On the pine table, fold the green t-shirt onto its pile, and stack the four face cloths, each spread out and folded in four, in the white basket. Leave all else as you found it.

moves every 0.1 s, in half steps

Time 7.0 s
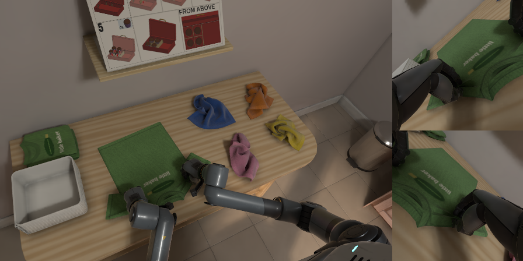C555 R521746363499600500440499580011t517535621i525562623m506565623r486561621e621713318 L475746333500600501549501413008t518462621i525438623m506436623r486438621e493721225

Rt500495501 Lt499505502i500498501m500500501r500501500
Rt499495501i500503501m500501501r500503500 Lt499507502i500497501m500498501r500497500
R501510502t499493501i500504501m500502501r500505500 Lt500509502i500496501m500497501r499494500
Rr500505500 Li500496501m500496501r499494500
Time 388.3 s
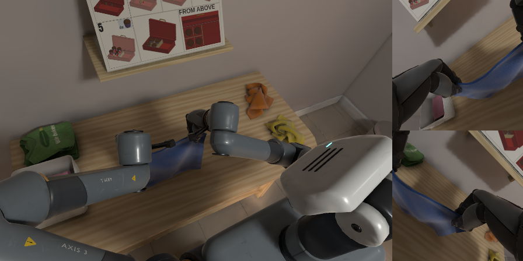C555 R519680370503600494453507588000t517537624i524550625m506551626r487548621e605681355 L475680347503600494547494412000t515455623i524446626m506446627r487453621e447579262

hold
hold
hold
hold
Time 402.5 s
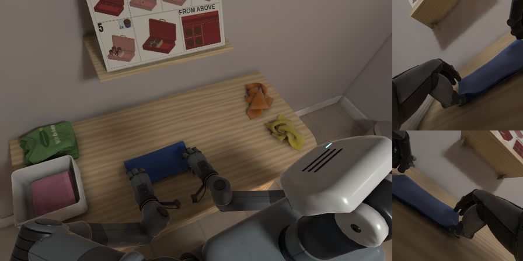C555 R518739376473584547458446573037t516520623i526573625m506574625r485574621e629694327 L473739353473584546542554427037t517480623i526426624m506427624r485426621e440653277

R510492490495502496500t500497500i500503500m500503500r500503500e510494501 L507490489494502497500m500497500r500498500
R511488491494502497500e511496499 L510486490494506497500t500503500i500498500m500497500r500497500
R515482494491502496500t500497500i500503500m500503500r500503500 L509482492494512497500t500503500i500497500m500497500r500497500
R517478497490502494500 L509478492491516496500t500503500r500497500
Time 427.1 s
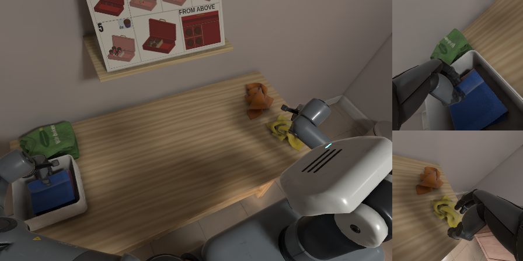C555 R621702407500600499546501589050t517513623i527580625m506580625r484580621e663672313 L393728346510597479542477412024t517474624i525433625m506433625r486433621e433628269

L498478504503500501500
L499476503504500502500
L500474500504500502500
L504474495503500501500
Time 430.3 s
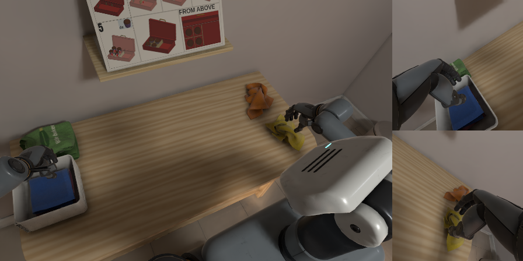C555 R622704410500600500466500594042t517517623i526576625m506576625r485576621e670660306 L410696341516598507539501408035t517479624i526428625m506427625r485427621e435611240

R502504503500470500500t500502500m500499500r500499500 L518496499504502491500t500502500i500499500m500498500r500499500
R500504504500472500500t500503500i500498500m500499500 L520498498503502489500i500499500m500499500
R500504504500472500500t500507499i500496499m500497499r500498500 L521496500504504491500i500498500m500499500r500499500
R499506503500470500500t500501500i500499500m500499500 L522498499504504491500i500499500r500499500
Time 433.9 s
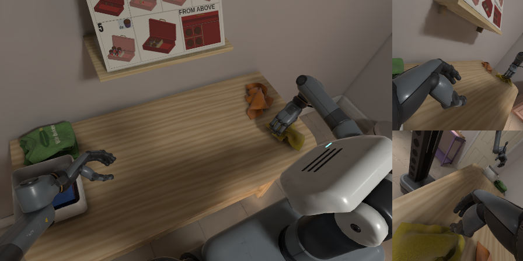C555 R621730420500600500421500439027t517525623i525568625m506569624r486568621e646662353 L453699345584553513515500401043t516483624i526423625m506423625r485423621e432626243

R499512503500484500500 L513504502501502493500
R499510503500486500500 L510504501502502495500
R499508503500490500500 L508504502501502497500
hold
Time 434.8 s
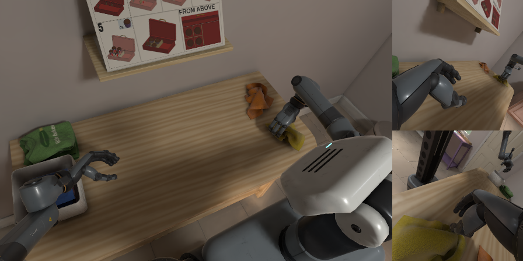C555 R621733420500600500426500432027t517525623i525568625m506569624r486568621e641663356 L455700345586550512514500401043t516483624i526423625m506423625r485423621e432628245

R499516498
R499518498
R499518498
R499518498
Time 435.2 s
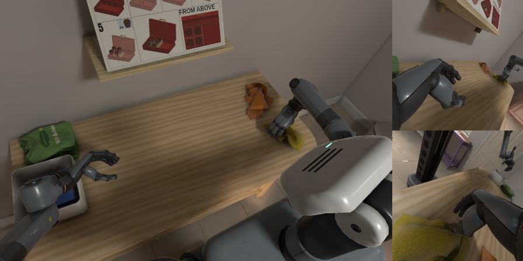C555 R621737420500600500426500432027t517525623i525568625m506569624r486568621e640664356 L455700345586550512514500401043t516483624i526423625m506423625r485423621e432628245

R499518498
R500516500502500499500
R500514500
R500512500
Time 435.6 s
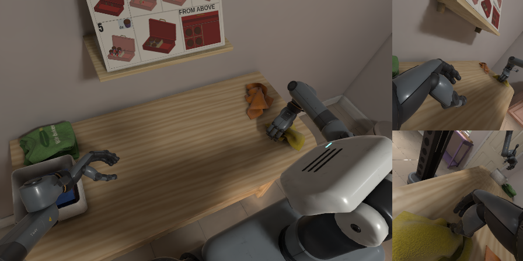C555 R621741420500600500426500432027t517525623i525568625m506569624r486568621e638666356 L455700345586550512514500401043t516483624i526423625m506423625r485423621e432628245

R501510502
R502510503
R502510503
R502508503
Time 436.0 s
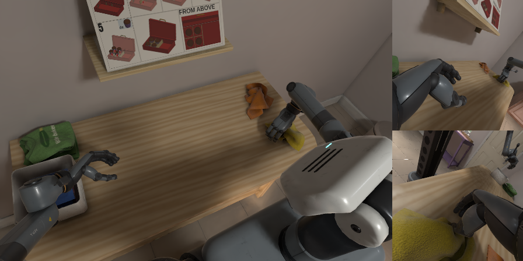C555 R621743420500600500426500432026t517526623i525568625m506569624r486568621e636666357 L455700345586550512514500401043t516483624i526423625m506423625r485423621e432628245

R503508505
R503508505
R503508505
R505506504t499498501
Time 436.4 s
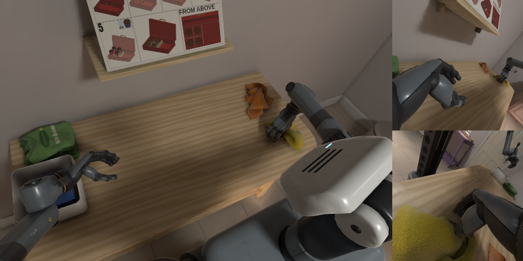C555 R621744421500600500426500432025t517527623i525568625m506569624r486568621e634666359 L455700345586550512514500401043t516483624i526423625m506423625r485423621e432628245

R502504503
R501504502
Rt499496501
hold
hold
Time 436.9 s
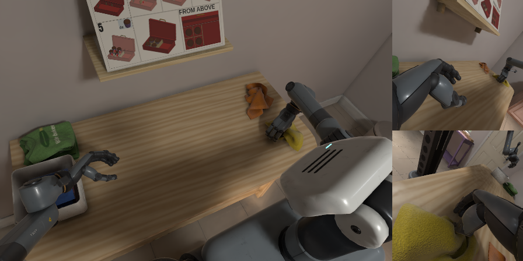C555 R621744422500600501426501432026t517526624i525568625m506569624r486568621e633666360 L455700345586550512514500401043t516483624i526423625m506423625r485423621e432628245

R502506499503500498500t500496500
R501510497506500494500
R501510497507500492500
R498510497508500491500t500496500
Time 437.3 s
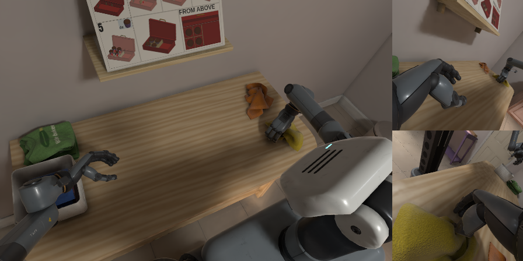C555 R621745422505600505427508432026t517526623i525568625m506569624r486568621e636666357 L455700345586550512514500401043t516483624i526423625m506423625r485423621e432628245

R498512497508500491500
R499510498506500494500t500498500r500499500
R502508499502500496500t500504500i500498500m500499500r500495500
R503508501501500497500t500501500m500498500r500498500
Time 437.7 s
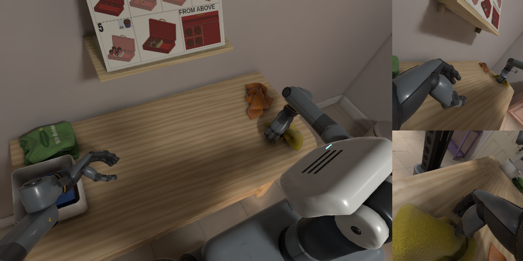C555 R621745422510599510427514433026t516526623i525568625m506568624r486566621e640667354 L455700345586550512514500401043t516483624i526423625m506423625r485423621e432628245

R503508501t501503500m500499500r500497500
R503508501500500500500t501512497i499493498m500496499r500497500
R504508502502500499500t502522493i499487496m500494498
Rt503525492i499486496m500492498r500497500
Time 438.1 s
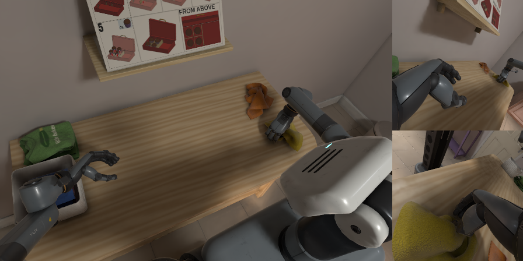C555 R622746422511599511428516433006t517538620i525558622m506563623r486563621e640667354 L455700345586550512514500401043t516483624i526423625m506423625r485423621e432628245

R503506501t504525490i499487495m500492497r500497500
R503504501500500500500t499486505i501508503m500502502
R503504501t499487505i501507502m500501502r500497500
R504504502t501501501i500498500m500499501
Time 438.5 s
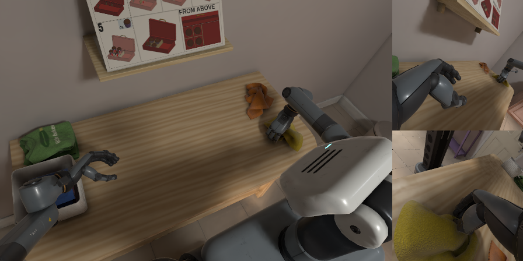C555 R622746422511599511428516433010t517536622i525562624m506562624r486559621e640667354 L455700345586550512514500401043t516483624i526423625m506423625r485423621e432628245

R505504504t503521491i499487495m500493497r500497500
R504504502499500498500t504526488i499483494m500491496
R503504501t503522489i499487495m500492497r500498500
R503502501t503519490i499487495m500492497
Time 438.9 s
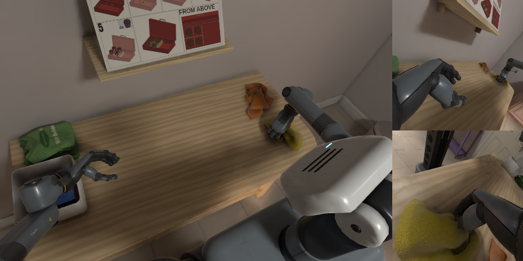C555 R623746423512599511428517433000t518548618i524556622m506558623r487557621e639667355 L455700345586550512514500401043t516483624i526423625m506423625r485423621e432628245

Ri499486494m500492497r500498500
Rt503519490i499485494m500491497r500498500
Rt503520489m500491496r500498500
Ri499484493m500491496r500498500
Rt504520489i499483493m500490496r500498500
hold
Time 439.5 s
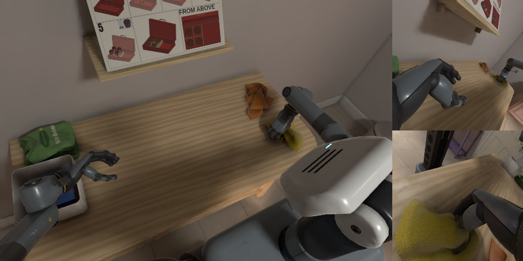C555 R623746423512599511428516433000t517548619i524555623m506556624r487553621e639667355 L455700345586550512514500401043t516483624i526423625m506423625r485423621e432628245

Rt504521489
Ri499483492m500490495r500498500
Rt504522488
Ri499482492
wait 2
R500502500502500499500m500489495
R499498498t504523488
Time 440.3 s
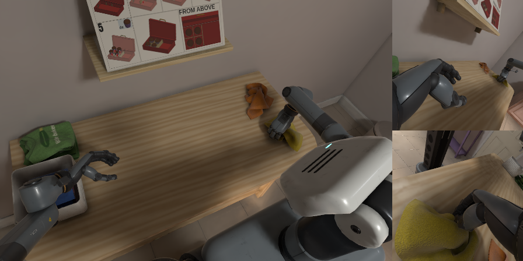C555 R623745423513598512428517433000t517548619i524555624m506556624r487552621e640667354 L455700345586550512514500401043t516483624i526423625m506423625r485423621e432628245

R496494498
R494490497500502500500t505523487i499482492r500499500
R493488495t505523487m500489495
R493486492500502500500i498481491r500499500
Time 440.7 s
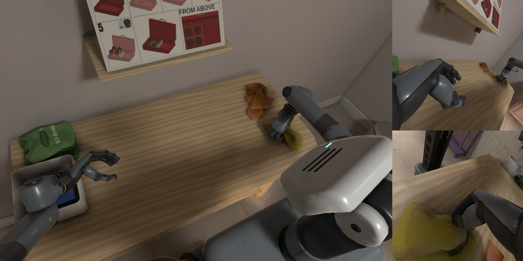C555 R622743422513598512427517434000t516549620i524555624m506555624r487551621e642667353 L455700345586550512514500401043t516483624i526423625m506423625r485423621e432628245

R493484492500502500500e518490495
R493482495500502500500r500499499
R490482494500502500500t505524486
R490480494500504500500
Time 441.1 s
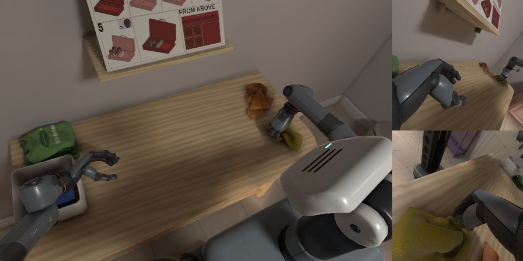C555 R620739421513598512426518435000t516550619i524555624m506553624r487550621e645665352 L455700345586550512514500401043t516483624i526423625m506423625r485423621e432628244

R487478493500506500500i498480491
R484474493501508502500
R484470493499510503500m500491495
R490480494498508501500r500502500
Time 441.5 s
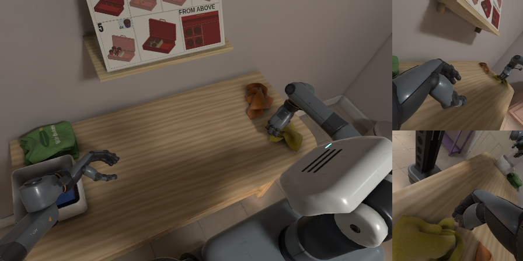C555 R617734420513599511422517440000t516550619i524555624m506553624r487550620e648663350 L455700345586550512514500401043t516483624i526423625m506423625r485423621e432628244

R496494498
L500500500
R500500500
Rt504517490i499484493m500493497
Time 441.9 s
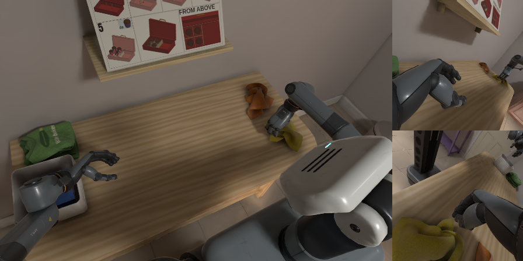C555 R616734419513599510422517440000t516550619i524555624m506553624r487552620e649663349 L455700345586550512514500401043t516483624i526423625m506423625r485423621e432628244

R500502500500502500500t502503497i499492497m500498499r500502501
R498502501498502501500t500486503i500504501m500506501r499508501
R497504499499502503500t499486503i500503501m500504501r500504500
R497504499499504503500t499483503i501509501m500510502r499508500
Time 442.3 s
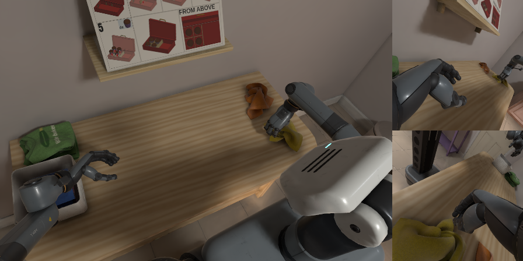C555 R616734419512599510420516442002t516539622i524557625m506557625r487557621e648664350 L455700345586550512514500401043t516483624i526423625m506423625r485423621e432628244

R497504499497504502500t500492502i500504501m500503501r500502500
R497504499497504502500t500491501i501507500m500507500r499507500
R497506499498504504500t501498501i500502500m500502500r500502500
R498506501499504503500t501494500i501506499m500507499r499507500
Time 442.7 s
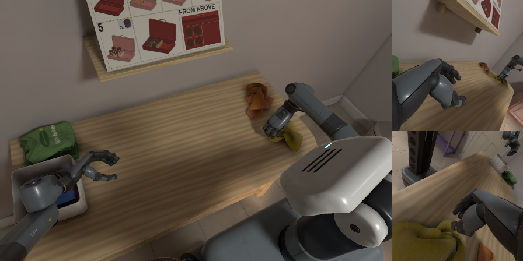C555 R615735419511599507418513444017t516530623i525564626m506563625r486562621e647664350 L455700345586550512514500401043t516483624i526423625m506423625r485423621e432628244

R498506501499504503500t501499500i500501499m500501499r500502500
R498506501499504503500t500494500i501505499m500506499r499506500
R498506501498504504500t500499501i500501500m500501500r500502500
R500508500t500495501i500505500m500505500r499506500
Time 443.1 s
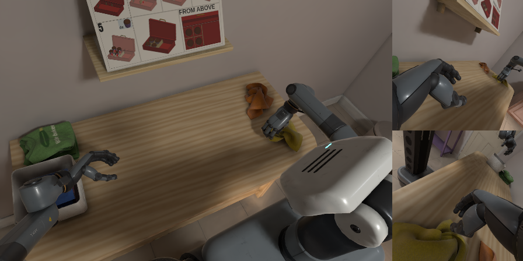C555 R615737419509599506416510446025t516526623i525568625m506568624r486568621e647665350 L455700345586550512514500401043t516483624i526423625m506423625r485423621e432628244

R500510500498502501500r500504500
R500512500498504501500
R500514500499504503500t501500500i500499500m500500501r500499500 L500500500
R498516501499502503500t500499500i500501500m500501500r500501500
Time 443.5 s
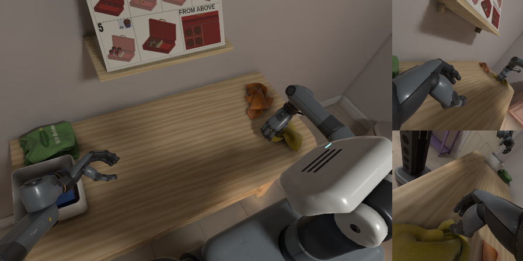C555 R615740419507600504415509448030t517523624i526570625m506570625r485571621e645666350 L455700345586550512514500401043t516483624i526423625m506423625r485423621e432628244

R500516500499502503500
R500512500r500501500
R500510500498502501500
R500506500
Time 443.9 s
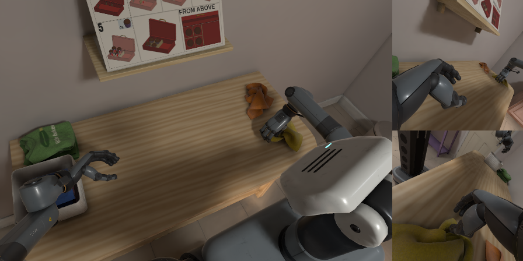C555 R615742419506600503414507449032t517523624i526571625m506571624r485572621e644668351 L455700345586550512514500401043t516483624i526423625m506423625r485423621e432628244

hold
R500500500
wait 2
R500502500
hold
R500504500
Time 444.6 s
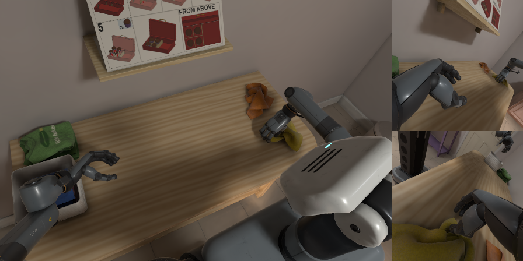C555 R615743419506600503414507449032t517523624i526571625m506571624r485572621e643668351 L455700345586550512514500401043t516483624i526423625m506423625r485423621e432628244

R500504500
R500504500
R500504500
R500504500
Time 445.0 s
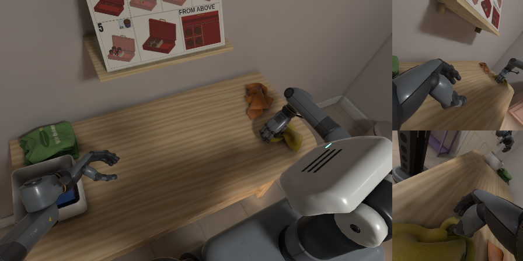C555 R615744419506600503414507449032t517523624i526571625m506571624r485572621e643668351 L455700345586550512514500401043t516483624i526423625m506423625r485423621e432628244

R500504500
R500504500
R500504500t500501500i500499500m500499500r500499500
R500504500i500498500r500498500
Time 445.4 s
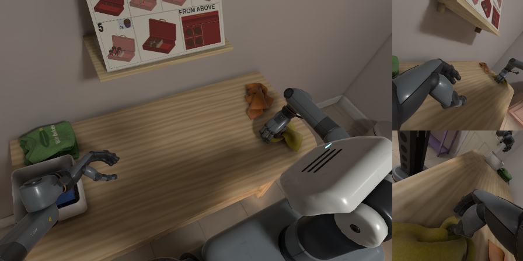C555 R615745419506600503414507449032t517523624i526571625m506571624r485571621e642668351 L455700345586550512514500401043t516483624i526423625m506423625r485423621e432628244

R500504500t500502500i500499500
R501504502t500503499i500499500r500495500
R503504501t501508498i500496499m500498499r500495500
R503504501t500503500i500497500m500497500r500497500
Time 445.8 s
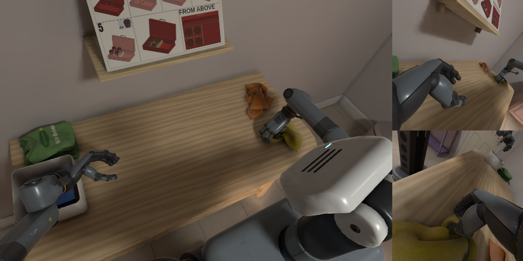C555 R615746420506600503414507449025t517528623i525568624m506569624r486566621e642669352 L455700345586550512514500401043t516483624i526423625m506423625r485423621e432628244

R503502501t500505499i500497499m500499500r500498500
R504500502t500497501i500501501m500501501
Rt500502500i500496500m500496500r500498500
R503502501t500502501i500497501r500497500
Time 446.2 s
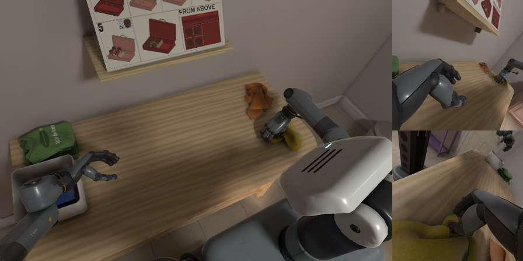C555 R616746420506600503414507449021t517529623i525566625m506567624r486565621e641669352 L455700345586550512514500401043t516483624i526423625m506423625r485423621e432628244

R504504502i500495500m500495500r500497500
R504504502t500504500i500496500m500495500r500497500
Rt500507498i500495498m500498499r500495500
R503504501t502521493i499488496m500494498r500495500
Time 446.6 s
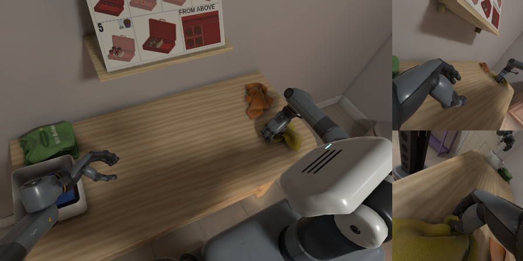C555 R616746420506600503414507449011t517534623i525560624m506562624r486560621e641668352 L455700345586550512514500401043t516483624i526423625m506423625r485423621e432628244

R504504502t504532486i499482493m500492497
Rt504530485i499483493m500491497
R501502502r500498500
R503502501t504527486i499483493m500493497
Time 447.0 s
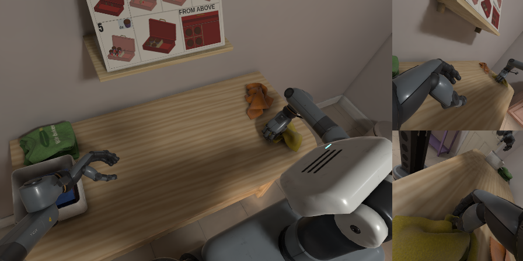C555 R617746421506600503414507449001t518541621i525558623m506558623r487557621e641668353 L455700345586550512514500401043t516483624i526423625m506423625r485423621e432628245

R504504502t504528486i498482493r500498500
Rm500492497
R504502502t504528485i498480492r500498500
R504504502t504529485m500491497
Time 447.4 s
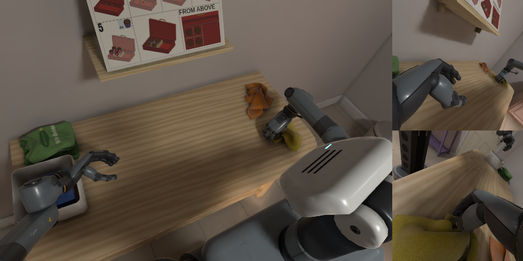C555 R617746421506600503414507449001t518541622i525558624m506558623r487555621e640668353 L455700345586550512514500401043t516483624i526423625m506423625r485423621e432628244

Rr500498500
Ri498480492
Rt504530484i498479491m500491496
Rr500499500
Rm500491496
R501502502
R500500500
Rt504531484
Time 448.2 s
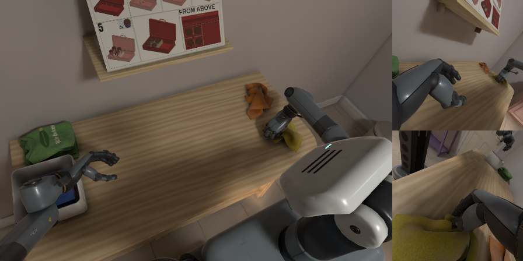C555 R617746421506600503414507449000t518540622i524557624m506557623r487553621e640668353 L455700345586550512514500401043t516483624i526423625m506423625r485423621e432628244

R501498497
R498494497
R496490498m500490496r500499500
R497488499t504531483i498478491
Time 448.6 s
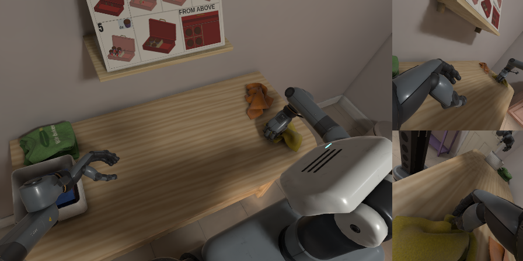C555 R617745421506600503414507449000t518541622i524558624m506557624r487552621e641668352 L455700345586550512514500401043t516483624i526423625m506423625r485423621e432628244

R496486498
R495486496t504532483
R495486496i498478490r500499500
R496484498m500490496
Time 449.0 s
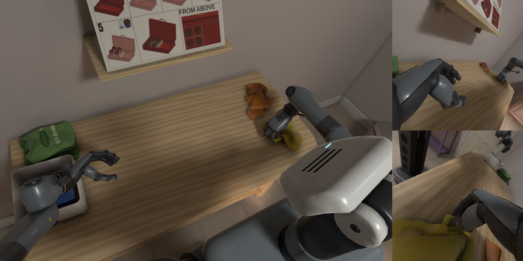C555 R616742420506600503414507449000t517540622i524557625m506556624r487551621e643667351 L455700345586550512514500401043t516483624i526423625m506423625r485423621e432628244

R495482498
R494484497
R493482495i498478490
R493480495t505533482
